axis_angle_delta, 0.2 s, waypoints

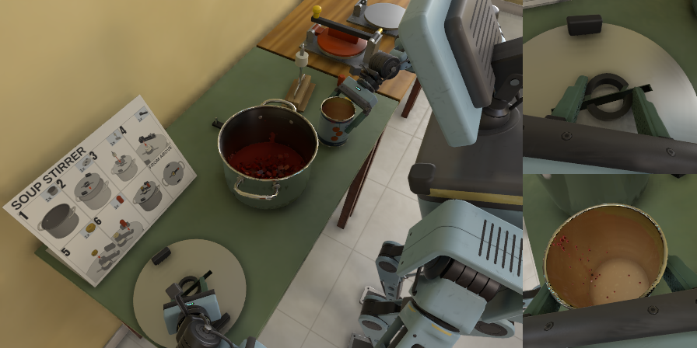R 419 -207 76, 37 73 -58, 90 -44 1, 100. L 547 426 30, 56 -57 -60, -71 -70 0, 55. Base. Camera 254 633 906, 27 -53 -80, -89 -45 0

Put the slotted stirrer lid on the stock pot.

right position: 0.0 0.0 0.0; gripper: 9.3
left position: 0.0 0.0 0.0; rotation: 0.74 0.34 0.58 0.2; gripper: 4.5
base: 0.0 0.0 0.0
